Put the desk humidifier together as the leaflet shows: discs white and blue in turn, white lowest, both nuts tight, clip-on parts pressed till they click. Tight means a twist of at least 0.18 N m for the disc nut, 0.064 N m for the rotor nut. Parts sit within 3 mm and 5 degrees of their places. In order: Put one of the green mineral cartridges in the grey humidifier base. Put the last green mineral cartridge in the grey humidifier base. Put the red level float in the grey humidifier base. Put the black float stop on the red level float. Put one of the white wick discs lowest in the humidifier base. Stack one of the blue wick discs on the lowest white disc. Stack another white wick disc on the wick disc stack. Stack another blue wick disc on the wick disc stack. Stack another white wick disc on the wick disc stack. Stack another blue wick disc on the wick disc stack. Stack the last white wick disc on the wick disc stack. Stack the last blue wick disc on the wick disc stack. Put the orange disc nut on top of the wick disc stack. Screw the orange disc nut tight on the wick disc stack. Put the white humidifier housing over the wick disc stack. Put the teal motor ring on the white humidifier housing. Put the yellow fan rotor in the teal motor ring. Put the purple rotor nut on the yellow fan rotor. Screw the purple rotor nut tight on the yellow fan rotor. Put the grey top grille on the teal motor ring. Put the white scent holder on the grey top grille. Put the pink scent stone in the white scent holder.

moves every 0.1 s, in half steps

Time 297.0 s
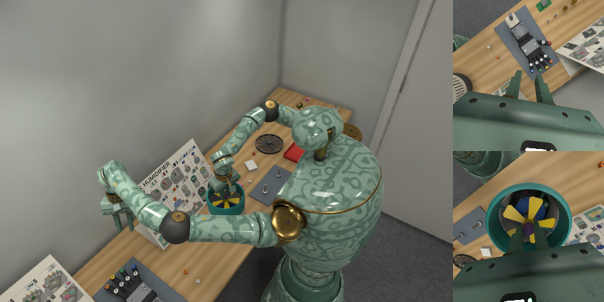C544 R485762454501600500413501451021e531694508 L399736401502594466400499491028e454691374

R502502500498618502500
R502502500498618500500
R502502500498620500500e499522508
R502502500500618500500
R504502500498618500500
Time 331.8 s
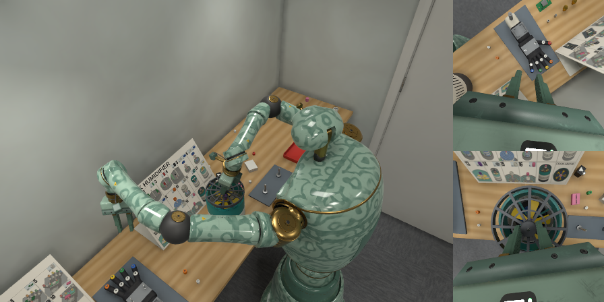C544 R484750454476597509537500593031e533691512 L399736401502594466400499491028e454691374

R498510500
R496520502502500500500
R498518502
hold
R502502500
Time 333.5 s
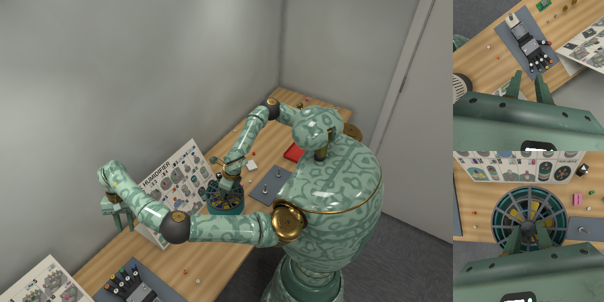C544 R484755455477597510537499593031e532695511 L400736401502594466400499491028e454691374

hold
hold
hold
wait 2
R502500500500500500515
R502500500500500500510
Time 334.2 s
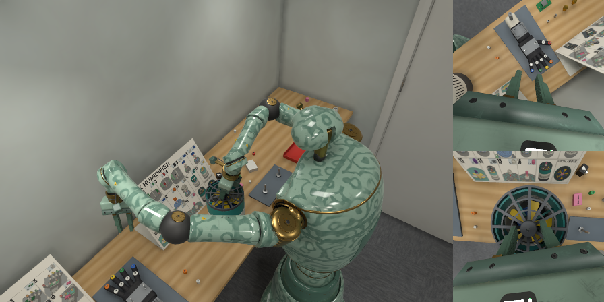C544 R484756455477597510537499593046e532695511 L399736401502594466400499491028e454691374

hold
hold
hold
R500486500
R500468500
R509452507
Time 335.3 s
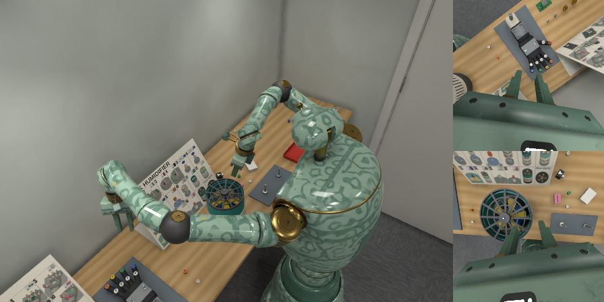C544 R498738470475596509537500593041e544684526 L399736401503594466400500491028e454691374

R563482563500500498500
R546490545
R526496526
hold
hold
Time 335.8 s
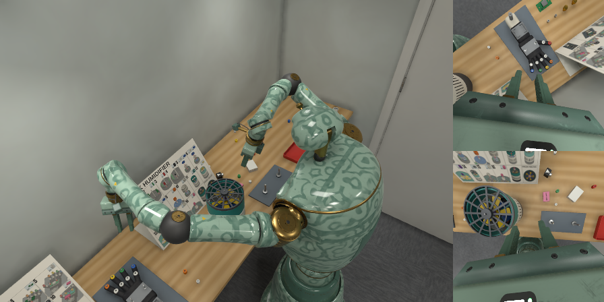C544 R507736479476597509537500593041e555683537 L399736401502594466400499491028e454691374

hold
B499497503
B498488512
B496477524
B494467536
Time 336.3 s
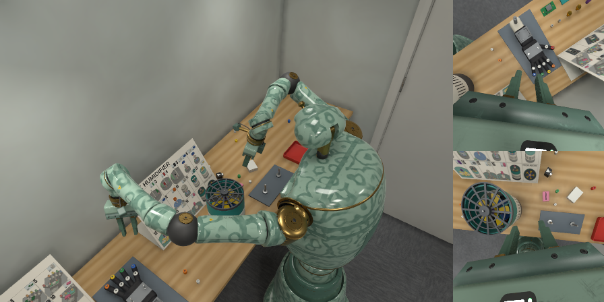C544 R509736480476597508532500595041e555683539 L406736397504594466401500486028e460691373

B492458545
B491452551
B491448554
B491448554
B492450552
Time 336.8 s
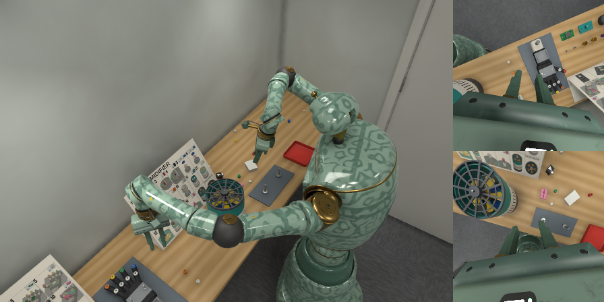C544 R518736484475597503513500599041e552683551 L433736383511594467405499468028e489691370

B493455547
B493463539
B494473529
B497485516
hold
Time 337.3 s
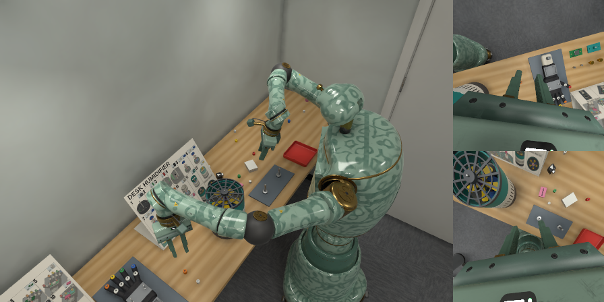C544 R523736488474597500502500600041e548683559 L449736378514594469409499458028e510691371

hold
hold
hold
hold
hold
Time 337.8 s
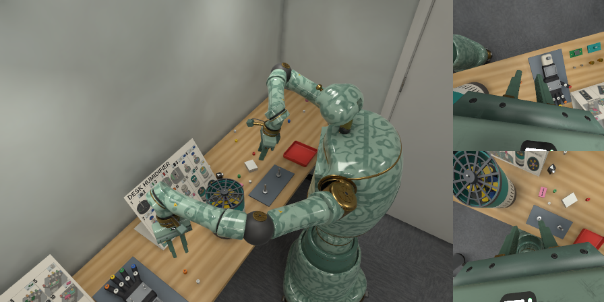C544 R523736488475597501502500600041e548683559 L449736378514594469409499458028e510691372

hold
hold
hold
R487498513500500500511
R474496530500502500500
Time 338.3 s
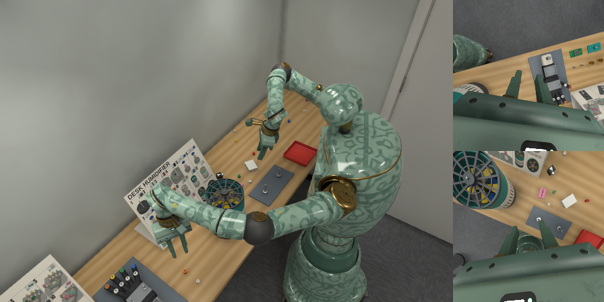C544 R522736489475597501502500600042e549683559 L449736378514594469409499458028e510691371

R477502562500512500500
R489512593500522500500
R507522616500530500500
R524526627500534498500
R538530627500538496500
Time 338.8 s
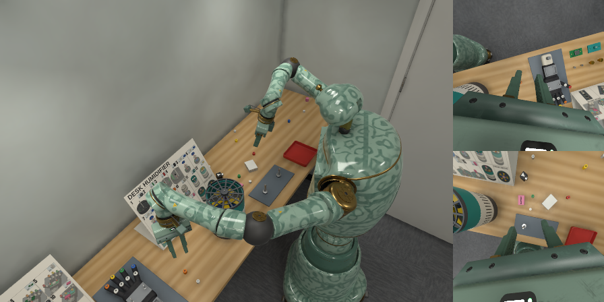C544 R521741517476597506526501597052e561687577 L449736378514594469409500458028e510691372

R546534627500542496500
R552536626500546496500
R555534622500546496500
R561536622500548494500
R563536618500550496500
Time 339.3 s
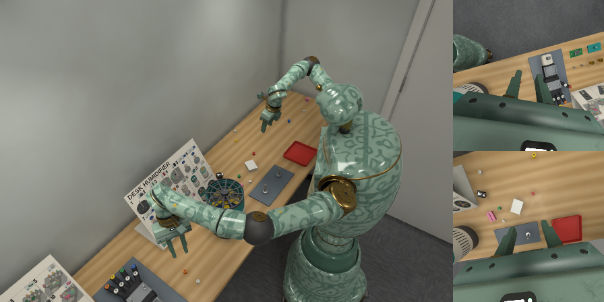C544 R535751549484598512564501577052e588697596 L449736378514594469409500458028e510691372

R565536615500552496500
R567538615500554498500
R571538615502558498500
R573538615504558500500
R575538611504558500500
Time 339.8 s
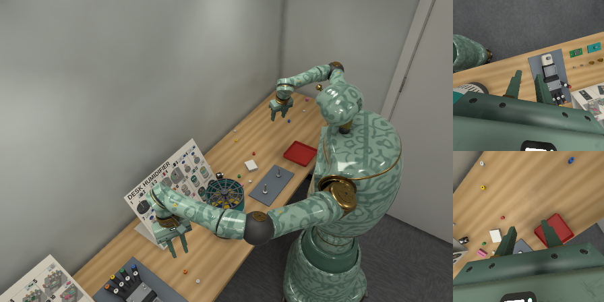C544 R553761580492598518593501536052e620709601 L449736378514594469409500458028e510691371

R579538610504560500500
R580538608506560500500
R582538606510560499500e576528474
R584538604512562497500e564526473
R588538604512562497500e554524474
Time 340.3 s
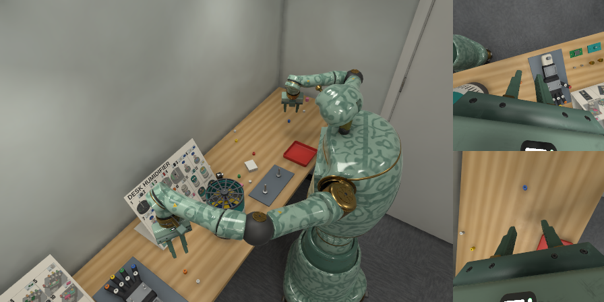C544 R574771608505597524598500481052e643717595 L449736378514594469409500457028e510691371

R590536599512560497500
R594538597512560495500
R597538595514560493500e525492488
R601538591513560491500e516486495
R603536584513558491500e506482498
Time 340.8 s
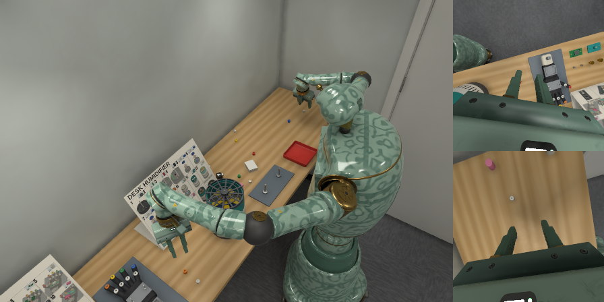C544 R600782633524594525574499432052e651718590 L449736378514594469409499458028e510690371

R607536582511556491500e500488498
R612536576511552489500
R613534568509550487500
R617534559507548489500
R620534549507544489500
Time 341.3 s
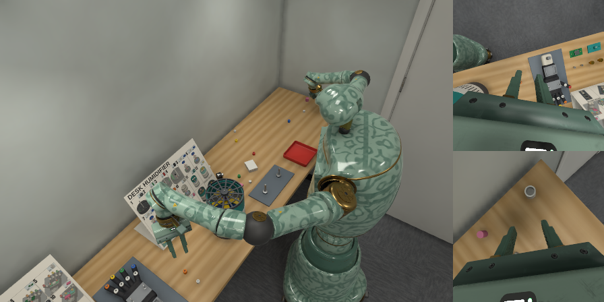C544 R626791649542589516538499408052e650717591 L449736378514594469409499458028e510691371

R617530535505538492500
R604524522504530494500
R581516510504522496500
R552510502502514498500
R526508500
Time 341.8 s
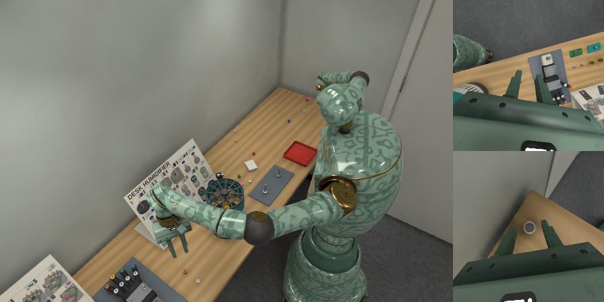C544 R652798654549587506513500401052e649718591 L449736378514594469409499458028e510691371

R508508501
hold
R500502500
hold
hold
hold
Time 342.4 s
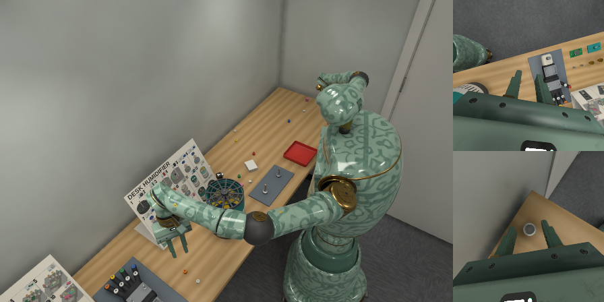C544 R652799655549587506513500401052e649718592 L449736378514594469409499458028e510691371

R500518502
R502536502e473500514
R502546502e461498519
R500544502e457500517
R500530502502498500500e469500514
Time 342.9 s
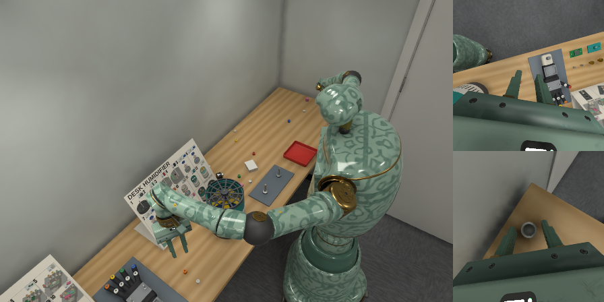C544 R652810655550587506513500401052e641719595 L449736378514594469409499458028e510691371

hold
R500502498
hold
R500500500
R500500500500500500460
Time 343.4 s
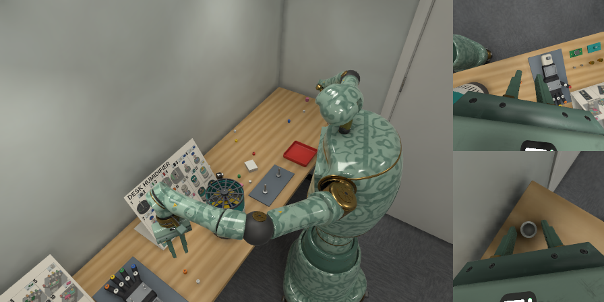C544 R652810655550586507513500401047e640718596 L449736378514594469409499458028e510691371

R500498500500500500460
R500498500500500500469
hold
hold
hold
R500488500
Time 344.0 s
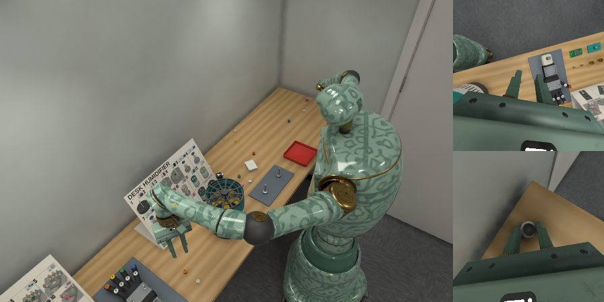C544 R652810655550586507513500401031e640718596 L449736378514594469409499458028e510691371

R496476496
R479470486e518482495 Le500500502
R458468473498502500500
R436464451
R419460432
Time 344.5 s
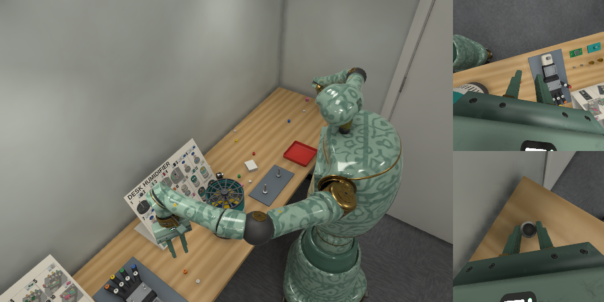C544 R641801647550587507513500401031e646714594 L449736378514594469409499458028e510691371

R416458418
R413460410
R413462408500502500500
R413462406e496500502
R412462404
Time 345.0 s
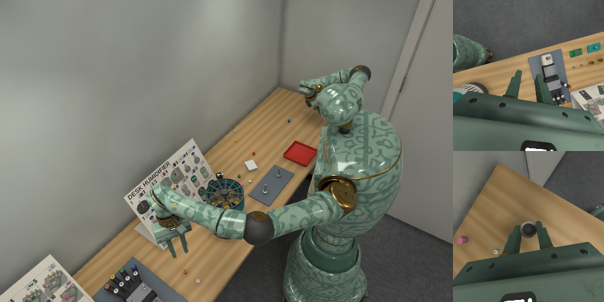C544 R618790624550586508513501401031e649710592 L449736378514594469409499458028e510690371

R412464404
R414466402
R414464402
R416464400
R416466400
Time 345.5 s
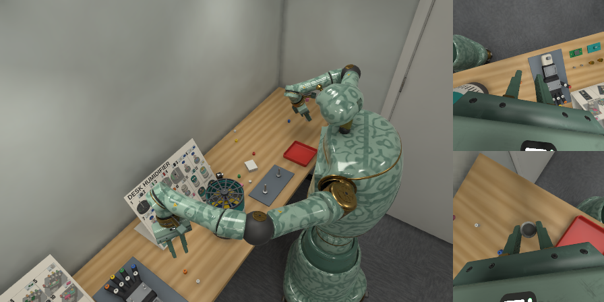C544 R596780598550586508513501401031e639711596 L449736378514594469409499458028e510690372

R416468402498494498500
R418468404498486498500
R418466404498470500500e391514516
R417466406498454500500e372500508
R412464404498440500500e353476497
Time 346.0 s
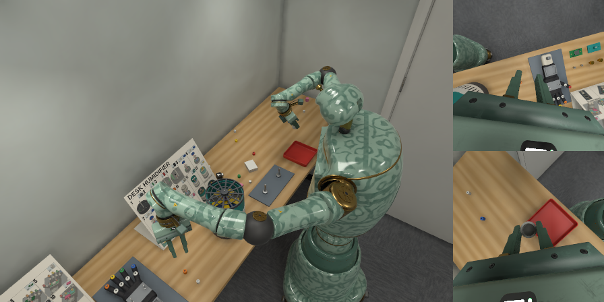C544 R574771573547586521540501408031e612715601 L449736378514594469409499458028e510690371

R412466404498434500500e344456480
R413466406498428500500e342438458
R412466404500424500500e347434439
R414466402500422500500e364440426
R412466400498418500500e381448415
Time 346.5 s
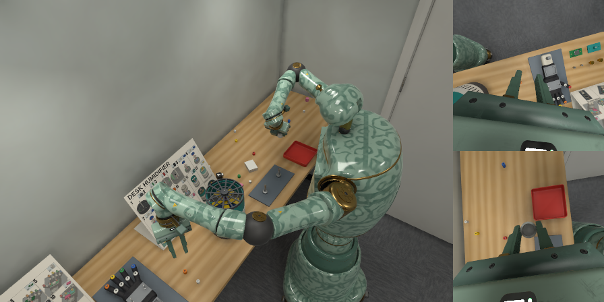C544 R550762549523585547589500455031e571700589 L449736378514594469409499458028e510691371

R410468399498414500500e399456411
R412470398498412500500e419458412
R412470396498412500500
R412468392500410500500
R413468388500410500500
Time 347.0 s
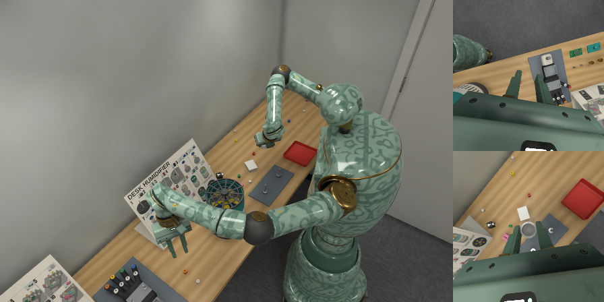C544 R527754521483586549594499533031e550688565 L449736378514594469409499458028e510690371

R415470388498412500500
R415472386498412500500
R419472386498416500500
R421472384498420502500
R423474380498422502500
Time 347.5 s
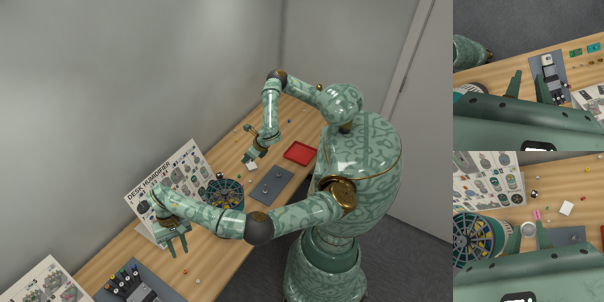C544 R507748494457587526551499586031e543684549 L449736378514594469409499458028e510691371

R429478379500426500500
R433482379500430500500
R443486386498440502500
R456492395498450502500
R476500418498466502500
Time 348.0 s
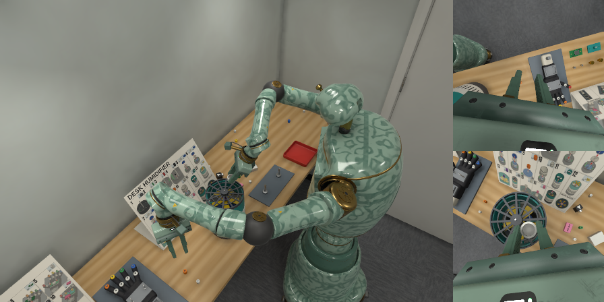C544 R490744461451587497492499600031e538689533 L449736378514594469409499458028e510691371

R494506444498478502500
R502510472
R501508492
R500506500
R500504500
